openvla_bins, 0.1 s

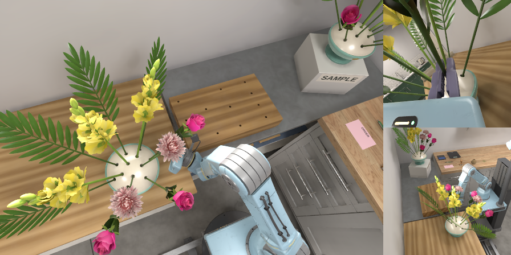R -107 64 825, -85 -47 -23, 15 -64 76, 5. Base. Camera 1793, 7 -39 -92

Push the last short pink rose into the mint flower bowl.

125 131 133 126 126 128 23 128 128 128
